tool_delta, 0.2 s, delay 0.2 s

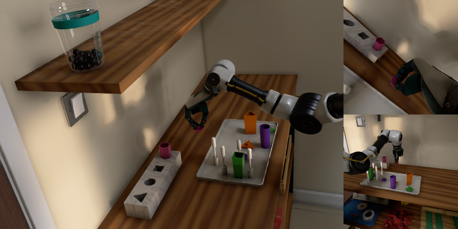R 9 648 1153, 1 100 1, -97 1 24, 9, tips 16 33 124, 24 57 125, 6 56 125, -10 42 56, -22 42 51. Base. Camera 758, -6 46 89, 99 14 0

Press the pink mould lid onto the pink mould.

R579562477501498493491t499515495i499493498m500492496r500500500l501499501 B500500500
